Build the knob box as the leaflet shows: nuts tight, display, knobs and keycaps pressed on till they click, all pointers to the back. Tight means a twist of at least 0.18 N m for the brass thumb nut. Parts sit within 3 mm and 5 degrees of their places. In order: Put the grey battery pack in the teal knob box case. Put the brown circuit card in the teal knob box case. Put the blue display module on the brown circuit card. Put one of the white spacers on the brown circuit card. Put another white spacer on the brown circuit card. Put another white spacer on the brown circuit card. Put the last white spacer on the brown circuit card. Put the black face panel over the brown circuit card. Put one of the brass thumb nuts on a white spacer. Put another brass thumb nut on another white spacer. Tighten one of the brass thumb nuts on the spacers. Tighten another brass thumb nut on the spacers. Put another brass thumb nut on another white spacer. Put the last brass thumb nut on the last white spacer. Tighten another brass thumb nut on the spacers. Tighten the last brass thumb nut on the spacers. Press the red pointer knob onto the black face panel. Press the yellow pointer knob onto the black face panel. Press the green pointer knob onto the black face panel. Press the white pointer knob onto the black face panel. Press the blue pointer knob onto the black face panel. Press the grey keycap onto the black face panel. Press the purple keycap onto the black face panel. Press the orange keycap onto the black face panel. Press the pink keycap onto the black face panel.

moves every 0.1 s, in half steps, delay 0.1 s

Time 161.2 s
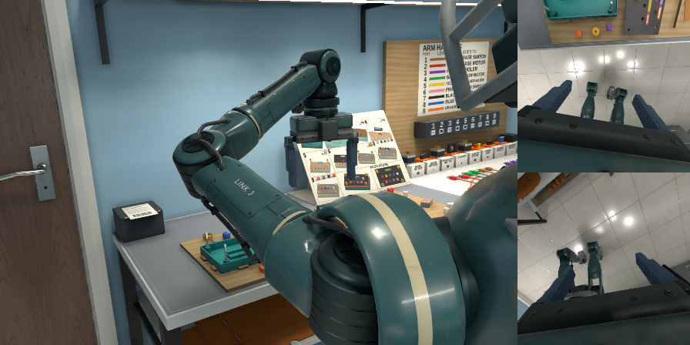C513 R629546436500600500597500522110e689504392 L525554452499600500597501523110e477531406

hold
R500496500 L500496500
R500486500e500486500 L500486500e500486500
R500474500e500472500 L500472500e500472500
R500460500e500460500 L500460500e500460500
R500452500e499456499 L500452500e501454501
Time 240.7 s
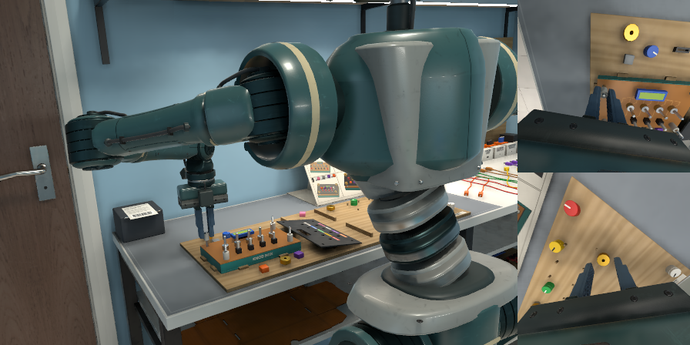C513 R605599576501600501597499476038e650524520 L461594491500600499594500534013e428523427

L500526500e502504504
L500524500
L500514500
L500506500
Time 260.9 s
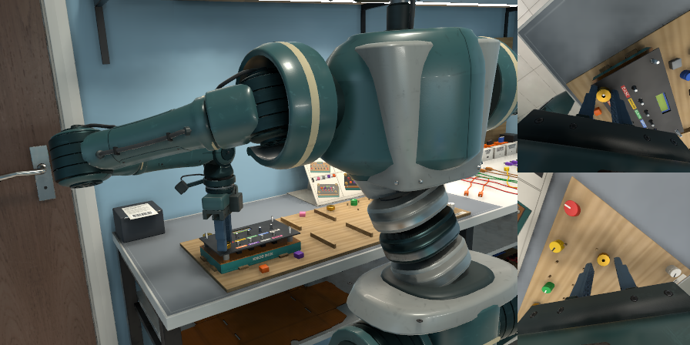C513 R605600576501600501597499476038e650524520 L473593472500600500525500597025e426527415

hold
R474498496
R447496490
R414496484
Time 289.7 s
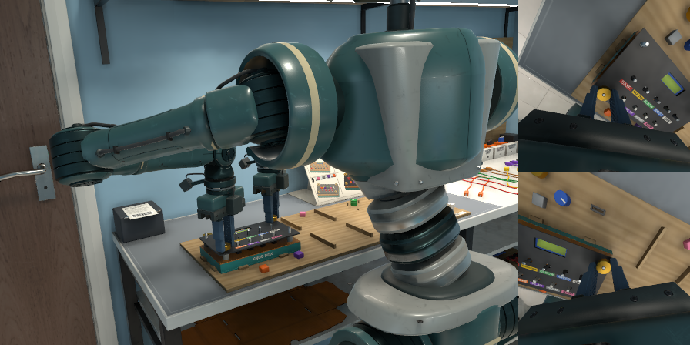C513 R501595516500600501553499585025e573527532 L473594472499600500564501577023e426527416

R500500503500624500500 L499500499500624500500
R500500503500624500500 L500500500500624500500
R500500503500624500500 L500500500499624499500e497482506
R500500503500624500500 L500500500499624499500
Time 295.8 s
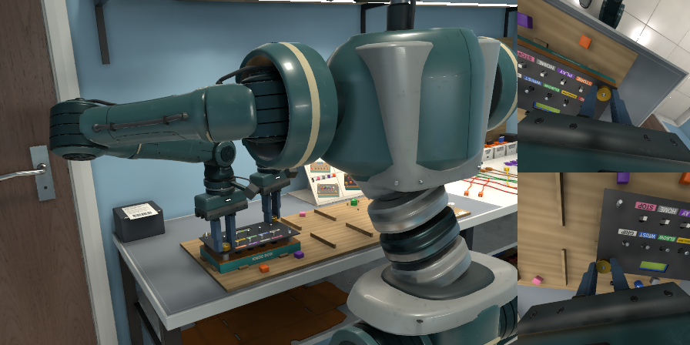C513 R501595516500600501430501429025e575543527 L474594472499600500419499441024e425517420

hold
hold
R501500501500502500515 L499500499499500501514
R501500501500502500510 L499500499499500501512
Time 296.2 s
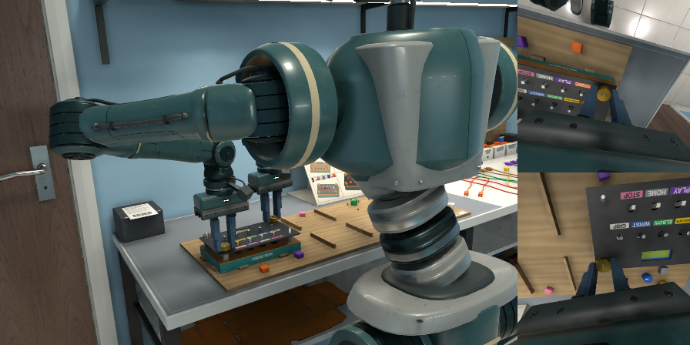C513 R501595516500600501421501439025e575544526 L474594472500600500413500451023e425517419

R500500500
hold
R499498499 L500498500
R500484500 L500484500
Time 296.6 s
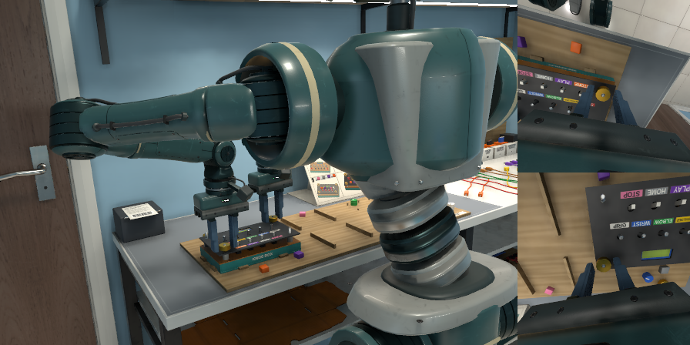C513 R501595516500600501420501440035e575544527 L473594472499600499413499451035e425517420

R503470503500498500500 L501472501500498500500
R516470509500490500500 L499472507500484500500e499482501
R535480518500480500503 L496480516500466500500
R564492537500462500500 L490488529500440500500
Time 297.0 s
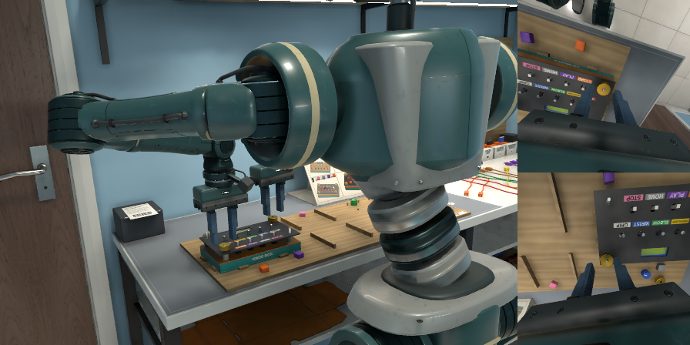C513 R503590518500600501423501436035e576542528 L473589473499600500417499445035e425515419

R589498554500446500500 L486494539500418500500
R602504560500438500500 L484498545500406500500
R605508560500436500500 L485500546500402500500e507502528
R606510559500436497500 L485500546501402501500
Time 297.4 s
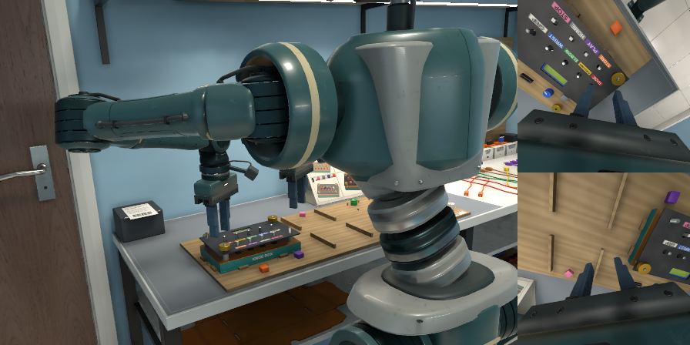C513 R521589529500600501453501412038e594539533 L470588481500600499462499407035e426515423

R606510559500436497500 L485500546501402501500
R605510560500436500500 L485500546500400500500
R605508560500436500500 L485500546500400500503
R605508560500436500500 L485500546501402501500e510502528
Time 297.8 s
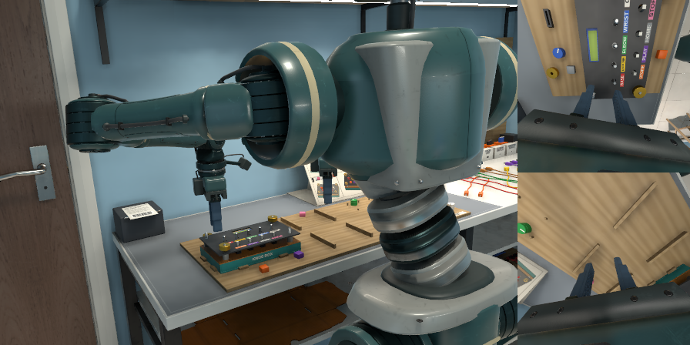C513 R543591542500600501497501400038e616534534 L467588490500600499532499405035e428516429

R605510563500436500500 L484500545501402501500e511502529
R603510562501436499500 L485500546501402501500e513504531
R603508562501436499500 L485502546501402501500e513508528
R606508562501436499500 L484508547501400501500e514508529
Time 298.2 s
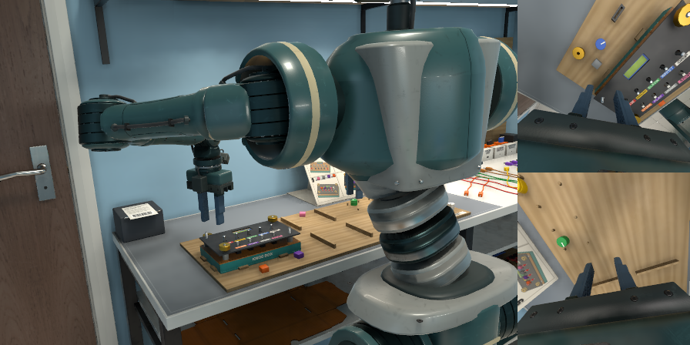C513 R565593555501600501542501409038e634529529 L464588500500600499586500450038e430517435

R606510562499436499500 L484514545503400500500e516512530
R606510562499436499500 L485520546503402500500e515512528
R603510562500436500500 L484524545500404500500
R602512560503438500500 L484528545500404500500
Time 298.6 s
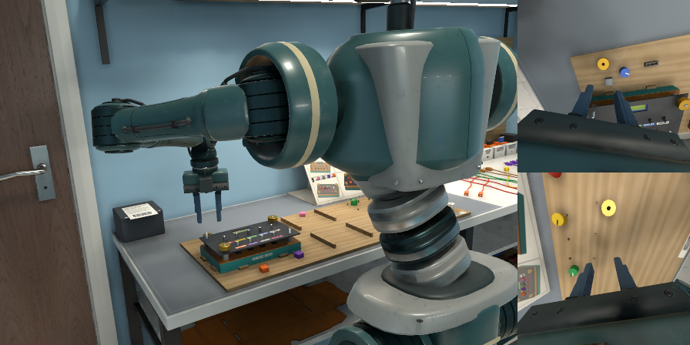C513 R588595567501600500578499437038e645525524 L460592509500600499598500519038e433519441

R592514554501442499500 L486530542501412501500
R561516537500460500500 L491530527501438501500
R535518521500478500500 L494526516501464501500
R512514508501490499500 L497514506
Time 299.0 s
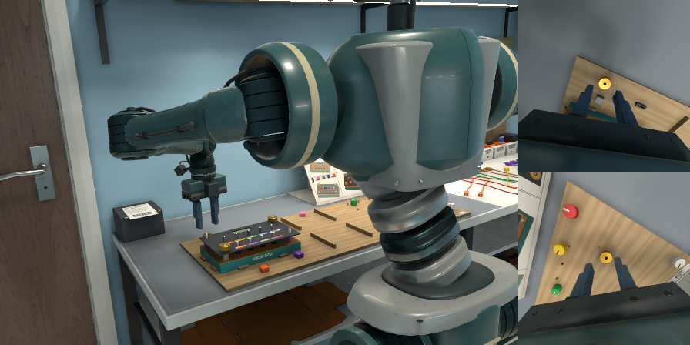C513 R604598577501600500594499467038e650524521 L458598516500600498574501567038e437524448

L500506503501496499500
R500500500 L500500500
L499500499500500500500
hold
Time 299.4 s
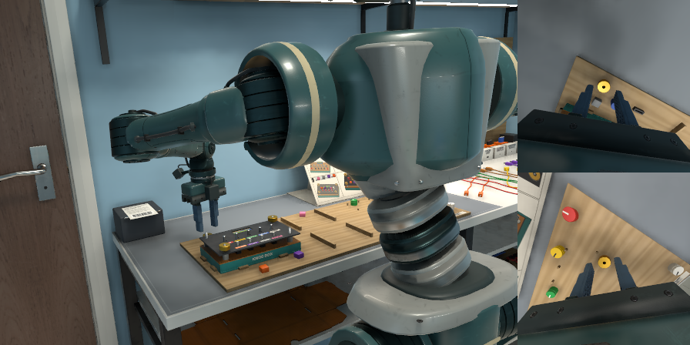C513 R605600578501600500595499470038e650524521 L458599517500600499572500570038e438525448

hold
hold
L499512501500492500500
L499524501500486500500
L499530501500488500500
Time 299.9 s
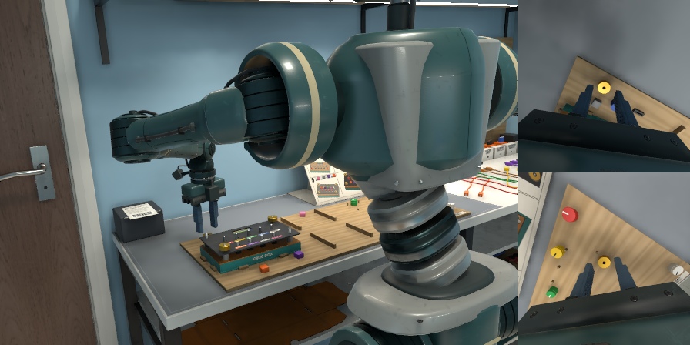C513 R605600578501600500595499470038e650524521 L458601517500600499569501572038e438526448

L499528501
L500518500
L500510500
hold
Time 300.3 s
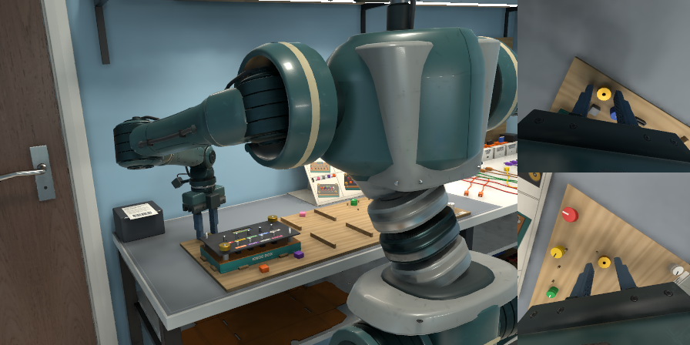C513 R605600578501600500595499470038e650524521 L457606517500600499566501575038e439529449

hold
hold
L500500500500500500462
hold
hold
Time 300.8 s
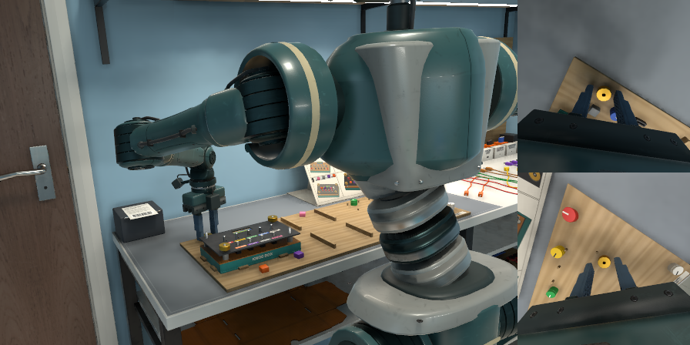C513 R605600578501600500595499470038e650524521 L457606517500600499567501575035e439529449

hold
hold
hold
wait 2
L501486499e496486499
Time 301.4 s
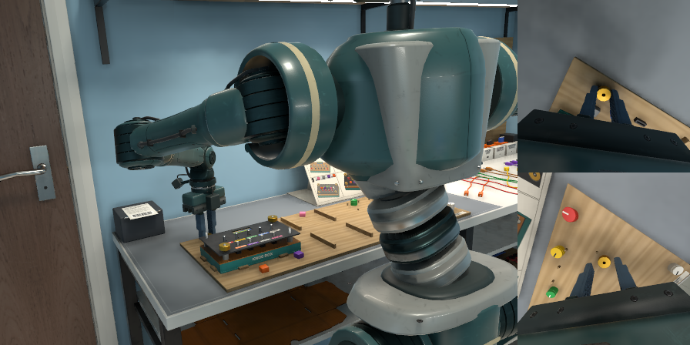C513 R605600578501600500595499470038e650524521 L457606517500600499567501575023e439529449

L501472499500498500500
L501460490500492500500
L500454476500480500500
L502442448500454500500
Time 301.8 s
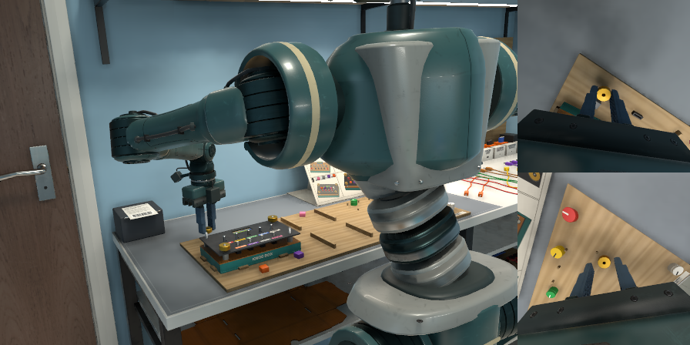C513 R605600578501600500595499470038e650524521 L458600516500600499563501577023e438526448

L506434422500432500500
L508438405499418499500e457468420
L508450405499418499500
L505474429499438499500
